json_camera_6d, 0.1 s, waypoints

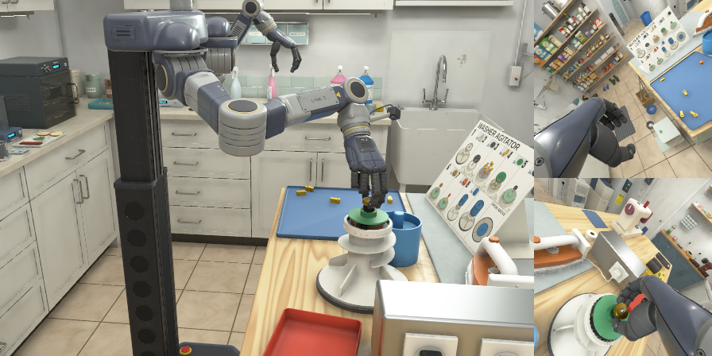R 226 46 1087, 1 94 33, 23 32 -92, 26, tips 15 26 124, 24 67 126, 6 68 126, -10 40 66, -21 39 60. L 63 -388 1756, 0 94 34, -99 -3 10, 40, tips 15 -19 124, 21 -74 125, 4 -75 125, -12 -75 122, -27 -77 109. Base. Camera 635, 0 -94 -34
{"right": {"position": [0.226, 0.046, 1.087], "rotation": [0.974, -0.080, 0.210, 0.225, 0.325, -0.919], "gripper": 0.026, "thumb": [0.015, 0.026, 0.124], "index": [0.024, 0.067, 0.126], "middle": [0.006, 0.068, 0.126], "ring": [-0.010, 0.040, 0.066], "little": [-0.021, 0.039, 0.060]}, "left": {"position": [0.063, -0.388, 1.756], "rotation": [-0.105, 0.338, -0.935, -0.994, -0.034, 0.100], "gripper": 0.040, "thumb": [0.015, -0.019, 0.124], "index": [0.021, -0.074, 0.125], "middle": [0.004, -0.075, 0.125], "ring": [-0.012, -0.075, 0.122], "little": [-0.027, -0.077, 0.109]}, "base": [0.000, 0.000, 0.000]}

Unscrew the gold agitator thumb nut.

{"right": {"position": [0.225, 0.046, 1.087], "rotation": [0.977, -0.069, 0.201, 0.213, 0.331, -0.919], "gripper": 0.009, "thumb": [0.016, 0.035, 0.122], "index": [0.023, 0.062, 0.124], "middle": [0.006, 0.063, 0.123], "ring": [-0.010, 0.040, 0.064], "little": [-0.021, 0.039, 0.058]}, "left": {"position": [0.062, -0.389, 1.755], "rotation": [-0.105, 0.337, -0.936, -0.995, -0.036, 0.098], "gripper": 0.040, "thumb": [0.015, -0.019, 0.124], "index": [0.021, -0.073, 0.125], "middle": [0.004, -0.075, 0.125], "ring": [-0.012, -0.076, 0.122], "little": [-0.027, -0.078, 0.109]}, "base": [0.000, 0.000, 0.000]}
